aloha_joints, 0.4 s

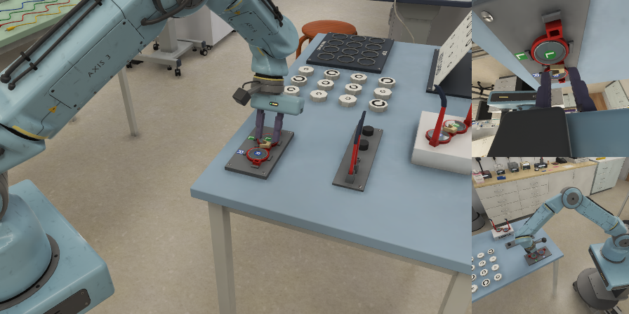R joints 18 51 25 85 -52 83 -30, 588 -61 44, -32 -13 -94, 39 -92 0, 27. Torso joints 490. Base. Camera 35 -595 534, 54 61 -58, 73 -69 -4
[0.322, 0.896, 0.441, 1.484, -0.912, 1.443, -0.518, 0.37, 0.490, 0.000, 0.000, 0.000]

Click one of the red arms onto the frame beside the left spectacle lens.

[0.430, 0.821, 0.450, 1.440, -0.889, 1.456, -0.663, 0.25, 0.490, 0.000, 0.000, 0.000]
